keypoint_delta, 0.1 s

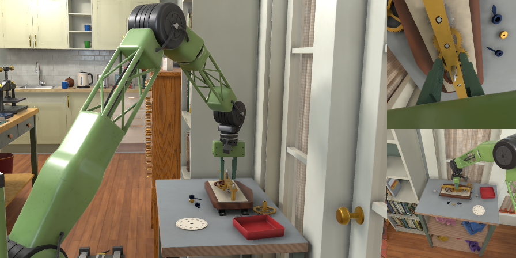R 129 438 1541, 0 100 0, -99 0 -10, 30. Base. Camera 526, 0 16 99, 100 -1 0

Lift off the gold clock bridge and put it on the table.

R501508499 B500500500
